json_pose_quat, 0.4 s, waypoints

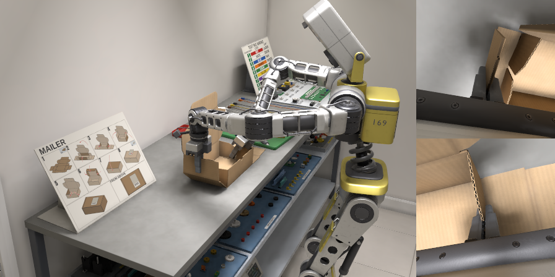R 491 -68 874, 49 -10 -87, -20 -98 0, 3. L 547 232 940, 0 1 -100, -20 -98 -1, 2. Base. Camera 69 1688 1699, 27 -88 -38, -96 -29 0
{"right": {"position": [0.491, -0.068, 0.874], "rotation": [0.025, 0.961, -0.098, 0.257], "gripper": 0.003}, "left": {"position": [0.547, 0.232, 0.940], "rotation": [0.004, -0.995, 0.099, 0.001], "gripper": 0.002}, "base": [0.000, 0.000, 0.000]}

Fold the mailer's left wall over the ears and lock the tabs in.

{"right": {"position": [0.490, -0.067, 0.872], "rotation": [0.026, 0.961, -0.097, 0.256], "gripper": 0.000}, "left": {"position": [0.535, 0.176, 0.964], "rotation": [0.000, -0.995, 0.099, 0.002], "gripper": 0.000}}
